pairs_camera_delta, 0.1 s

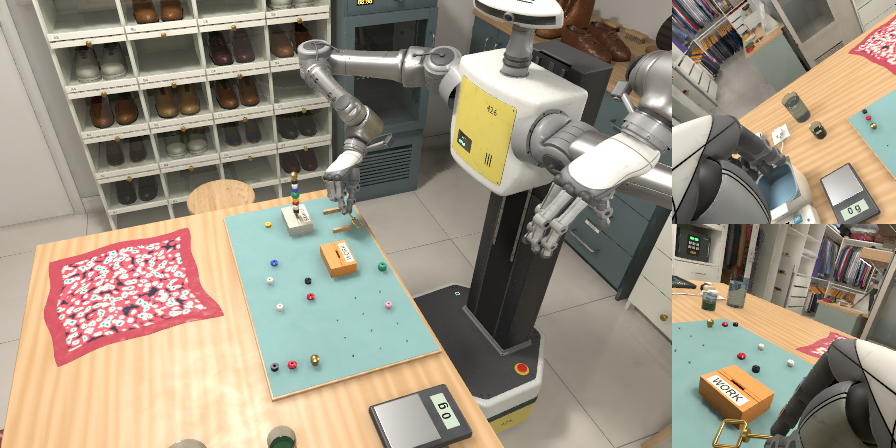R 26 -40 1345, 8 98 20, -73 20 -65, 0, tips 17 42 134, 18 57 135, 7 48 70, -10 44 62. L 332 5 749, 1 78 62, 92 -25 31, 104, tips 9 10 133, 25 -112 135, 6 -113 135, -11 -113 131. Base. Camera 888, -1 -78 -62

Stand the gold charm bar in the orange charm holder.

R: position x=+6 y=+3 z=-16 rotation rx=+3.6 ry=-8.9 rz=+2.2 thumb thumb_x=+1 thumb_y=+8 thumb_z=-2 index index_x=+2 index_y=-8 index_z=-3 middle middle_x=+0 middle_y=+1 middle_z=-2 ring ring_x=-1 ring_y=+1 ring_z=-1 | L: position x=+0 y=+0 z=+0 rotation rx=+0.1 ry=+0.0 rz=+0.0 | base forward=+0 left=+0 turn_left=+0.0
